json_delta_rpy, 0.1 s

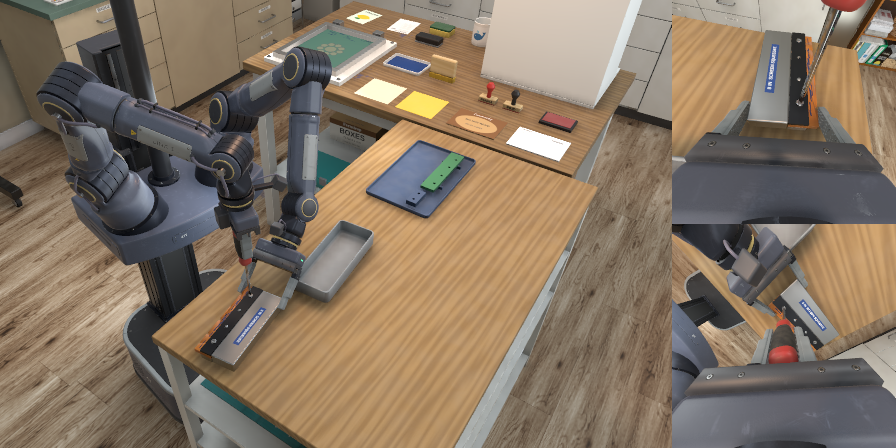R 490 -102 181, 0 0 -100, 95 -33 0, 29. L 504 -81 23, 26 -78 -58, -95 -31 0, 96. Camera 1221 -571 996, -53 53 -66, 71 71 1

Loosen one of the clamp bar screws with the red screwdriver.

{"right": {"position": {"x": 0.0, "y": -0.5, "z": -1.9}, "rotation": {"roll": -0.1, "pitch": 0.0, "yaw": 7.7}, "grip": 0.00}, "left": {"grip": 0.79}}
